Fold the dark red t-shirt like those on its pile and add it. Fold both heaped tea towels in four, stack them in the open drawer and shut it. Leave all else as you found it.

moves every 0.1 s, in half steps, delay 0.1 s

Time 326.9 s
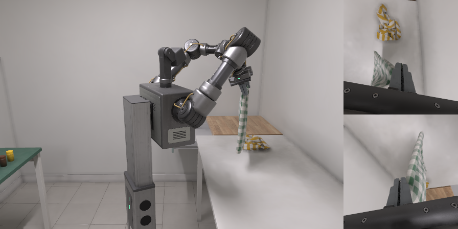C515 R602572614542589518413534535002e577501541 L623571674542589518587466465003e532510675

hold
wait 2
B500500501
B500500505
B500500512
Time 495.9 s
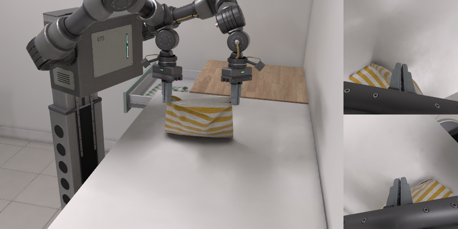C524 R499636581500598481432514572003e461536555 L559636579500598480427486433002e552560655

R514426482483480500500 L510424517484480499500
R515424476482478499500 L509424518482478499500e505466564
R516422468478474497500 L508422521478474497500
R518422461475472496500e458450544 L507422520475472496500
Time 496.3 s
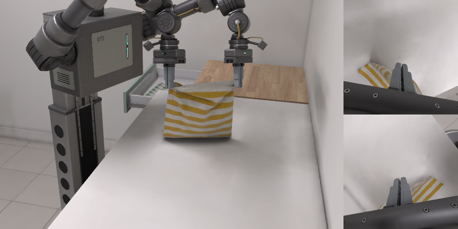C524 R502621577503595470423522560003e454527562 L562621583504595469437478426002e553553667

R521424454474470495500 L506424518474470495500
R523428450472470493500 L506428515474470495500
R525436446474468492500 L508436511475470494500
R526444445477470492500 L508444507477470492500
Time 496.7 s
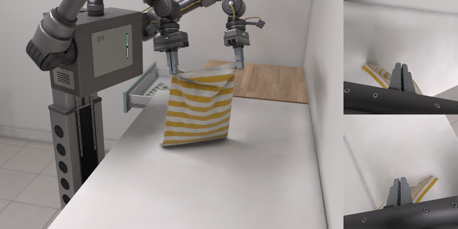C524 R505608569513589457415532541003e448521568 L563608586513589456450468420002e554550677

R528452444480470490500 L506452501481470492500
R528460447483472488500 L505460496484472489500
R530464447485472486500e469490476 L506466491486472488500
R534466445483474488500e472492473 L506466488485472486500
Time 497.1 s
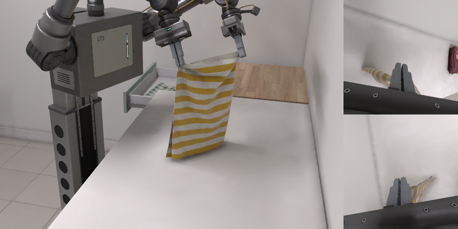C524 R511597557530580449411543515003e440516565 L564597586530580448466458416002e552546682

R535468444482474486500e478496471 L508470487485474486500
R536472445482476486500e481500464 L506472485484476485500
R538478447482476486500e485504464 L510478483482476486500e478472481
R538482447482480486500e494514452 L508482481482478486500e473466480
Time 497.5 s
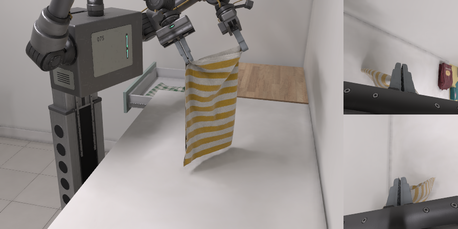C524 R519591546546571446414551494003e437516558 L566591584546570446477451416002e549542679

R539486448484482485500e502524443 L510484480483482488500e477474480
R539490448485484486500e506526445 L510490480486484488500
R540494453486486488500 L514496479487486490500
R539498456487488490500 L516500478489488488500
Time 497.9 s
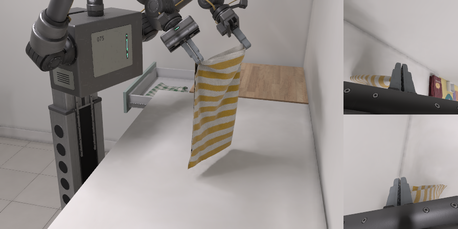C524 R525589537557561445420556479003e437520550 L567589580557561445482444419002e546539675

R539502458490490490500 L522502476490490490500
R539500458493492490500 L525500474491490492500
R540502460494492492500 L528502471493492490500
R538504461494492492500 L527504470494492492500
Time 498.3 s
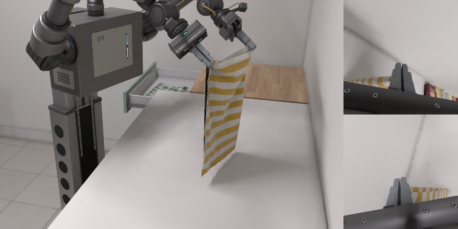C524 R533589528565553446426560469003e438524543 L571589575565553446484440422002e545540669

R538506464494492492500 L528504471494494492500
R534506469497494492500e510536460 L527504472495494494500
R523502480e507530470 L518504484
hold
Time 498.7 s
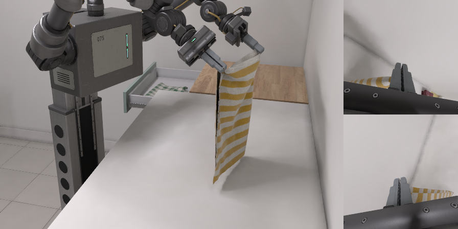C524 R541590520570548447431562464003e441532535 L578590569571547447485437423002e545543662

R498498501499500498500
hold
hold
hold
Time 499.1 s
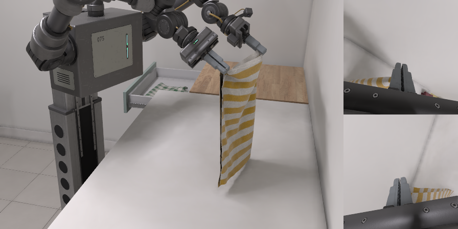C524 R541590520571547447431563463003e441532534 L578590569571547447485437424002e545543662

hold
R502502499 L500502497
R500500500
hold
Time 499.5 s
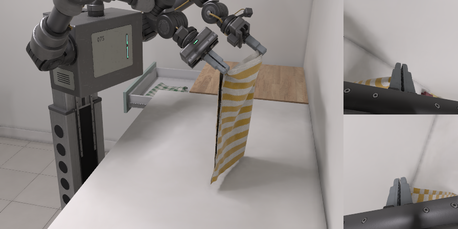C524 R542590520571547447431563464003e441532534 L578590568571547447485437424002e545543662

hold
hold
hold
hold
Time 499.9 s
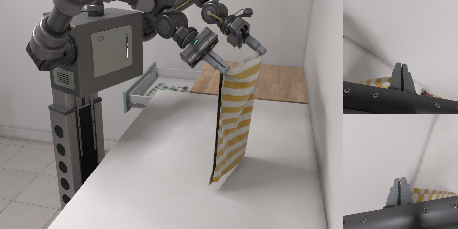C524 R542590520571547447431563464003e441532534 L578590568571547447485437424002e545543662

hold
hold
hold
hold
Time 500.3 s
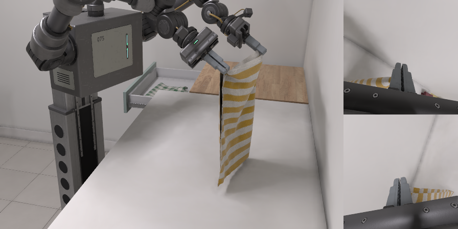C524 R542590520571547447431563464003e441532534 L578590568571547447485437424002e545543662

hold
hold
hold
hold
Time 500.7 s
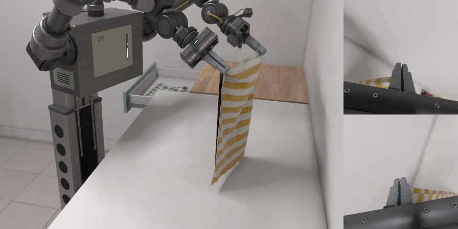C524 R542590520571547447431563464003e441532534 L578590568571547447485437424002e545543662

hold
hold
hold
hold
